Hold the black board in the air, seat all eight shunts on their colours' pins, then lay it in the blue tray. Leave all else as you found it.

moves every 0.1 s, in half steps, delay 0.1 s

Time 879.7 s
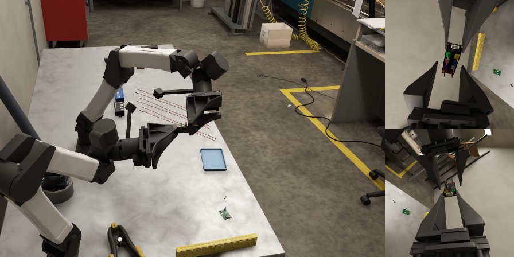C531 R497641482599488510492408462029 L505639480510538408509592538052

hold
L505504494500498500500
hold
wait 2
L504508493500498500460
L504506493500498500460
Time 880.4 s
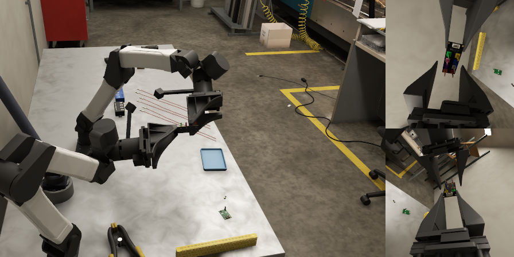C531 R497641482599488510492408462029 L506639479511537408509592538050

L503506495502498501461
hold
hold
hold
R497490501503498499517
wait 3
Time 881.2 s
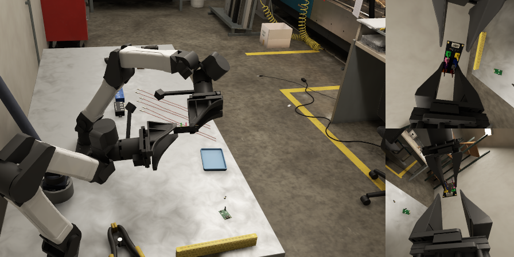C531 R497641482599488510493408462046 L506639479511537408509592538029

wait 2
R445496495503500499500 L509516527509484513500
R399500488503502499500 L517532560517466529500
R403500474 L520546581523454543500
R452496454501502498500 L525548593527448545500
R487482420 L530550602529442546500
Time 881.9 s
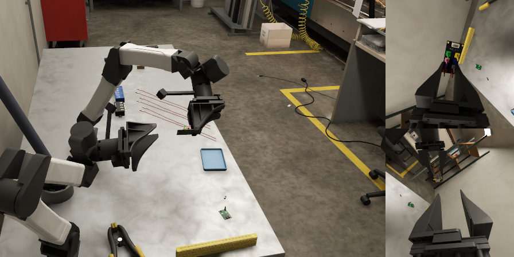C531 R482639478599487510492409460046 L511649492523554419476584549029

R505472391499498497500 L529554608531438549500
R502480380500498500500 L534566611532434552500
R493506398498498504500 L540574612534432553500
R493522443496498507500 L543580611536432549500
L541588610537434547500
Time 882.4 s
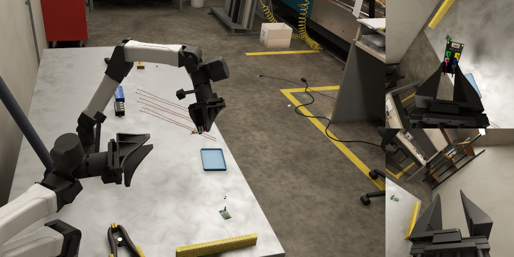C531 R482635456598486511491409460046 L519664515530581450426553542029

R500514496 L544606605537436547500
L548620596537440543500
L543622589535446538500
L529610586531454531500
L512580580528462525500
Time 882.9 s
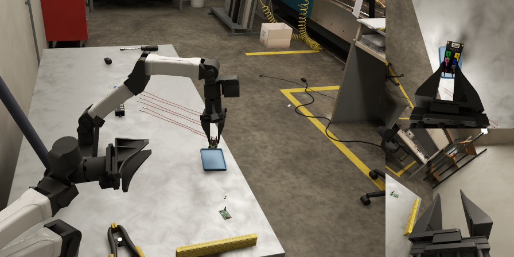C531 R481636454599487511492408460046 L529689538514598489401515508029

L498554571523468521500
L492544552517478515500
L494544535510486512500
L495540520506492505500
L496534512503494499500
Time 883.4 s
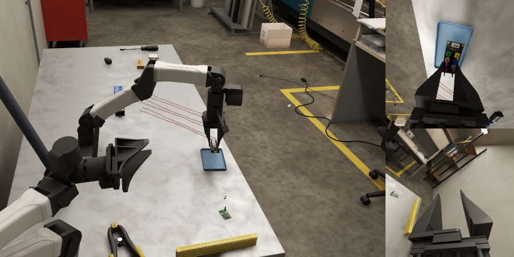C531 R481636454599487511492408460046 L530699550504600504401505491029

L498520508502496496500
hold
L510478507
hold
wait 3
R500504500499502502500 L508512506503500495500
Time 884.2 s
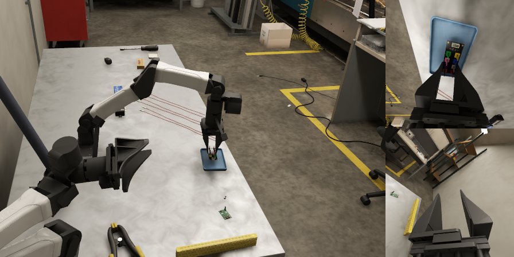C531 R481636454599487511492408460046 L529706550502600505401502490029

R503500499 L506546505503502499500
L505548507
L506538505
L498532504
L495526506503500504500
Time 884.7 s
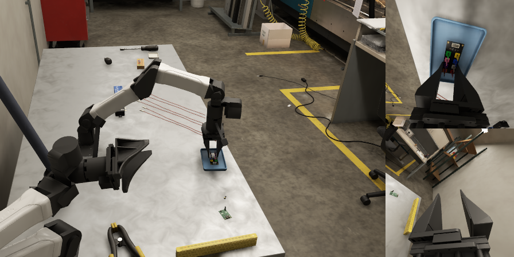C531 R482636454599488510492408461046 L530712550504600505401504491029

hold
hold
L495526506
hold
hold
L496526504503500504514
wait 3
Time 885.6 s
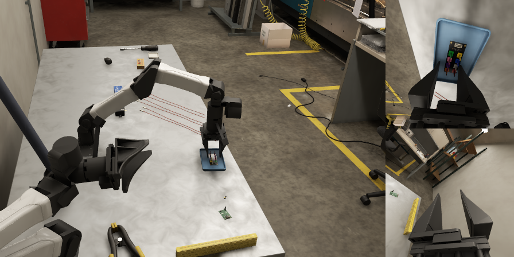C531 R482636454599488510492408461046 L531712550505600505401506490043

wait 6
L495482502502500501500
L497440501500500496500
L489416508
L478402509500500496500
L453392513500500496500
L436392517
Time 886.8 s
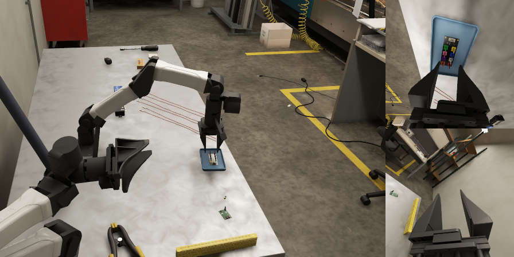C531 R482636454599488510492408461046 L527704550502600505401503490043

L445426515500500496500
hold
L488500505
hold
hold
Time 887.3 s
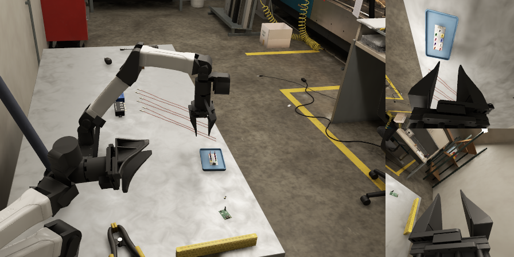C531 R482636454599488510492408461046 L519690552506600504401506490043

hold
hold
hold
hold
hold
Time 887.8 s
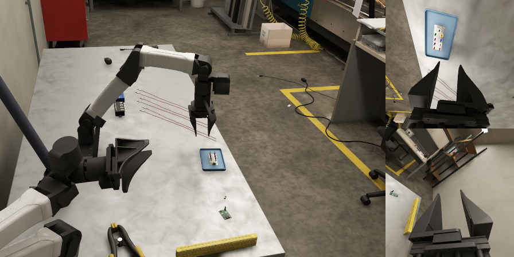C531 R482636454599488510492408461046 L519690552506600504401506490043

hold
hold
hold
hold
hold
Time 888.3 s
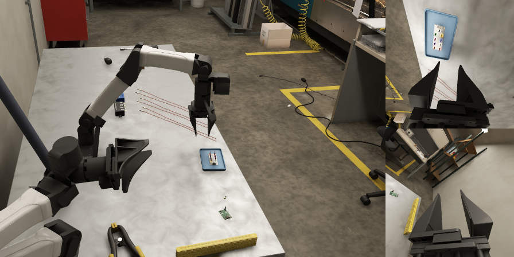C531 R482636454599488510492408461046 L519690552506600504401506490043

done
